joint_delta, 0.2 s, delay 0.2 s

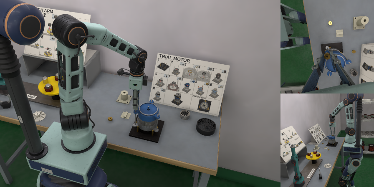R joints -30 0 -62 129 0 51 -132, 308 -175 197, 0 0 -100, 98 17 0, 23. Torso joints 385. Base. Camera -639 -455 1057, 75 21 -63, 29 -96 3

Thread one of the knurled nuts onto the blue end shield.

R517541499516549465450490 B500500500
